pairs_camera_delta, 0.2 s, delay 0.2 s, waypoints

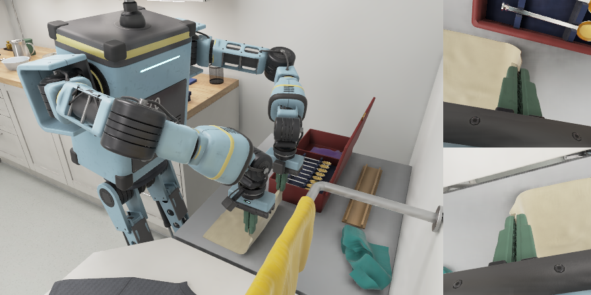R 77 215 900, 1 86 51, -86 -25 45, 2. L 191 125 1081, 1 85 52, 86 26 -45, 2. Base. Camera 750, -2 -86 -50

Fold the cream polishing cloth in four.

R: position x=+6 y=+9 z=+1 rotation rx=+0.0 ry=+0.1 rz=-0.3 grip=+1 | L: position x=+6 y=+9 z=+1 rotation rx=-0.2 ry=+0.1 rz=-0.2 grip=-2 | base forward=+0 left=+0 turn_left=+0.0
